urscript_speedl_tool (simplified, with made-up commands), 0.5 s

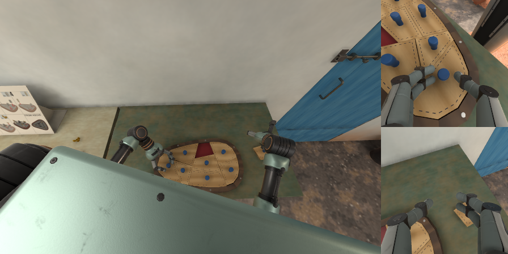R 344 615 319, 18 78 60, 96 0 -29, 44, tips 0 -31 146, 12 30 146, -12 30 146. L -123 730 194, 51 76 -41, -61 -2 -79, 36, tips 0 27 146, 12 -26 147, -12 -25 147. Base. Camera 776, 0 86 51, 100 0 0

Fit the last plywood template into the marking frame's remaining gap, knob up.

right: speedl(in_tool([-0.018, 0.027, 0.010, -0.13, 0.00, 0.16]), a=5)
right: rq_move(166)
right: set_thumb([0.000, 0.000, 0.000])
right: set_index([0.000, 0.000, 0.000])
right: set_middle([0.000, 0.000, 0.000])
left: speedl(in_tool([0.036, -0.008, -0.057, 0.02, 0.00, -0.03]), a=5)
left: rq_move(166)
left: set_thumb([0.000, 0.000, 0.000])
left: set_index([0.000, 0.000, 0.000])
left: set_middle([0.000, 0.000, 0.000])
set_base([0.000, 0.000, 0.000])
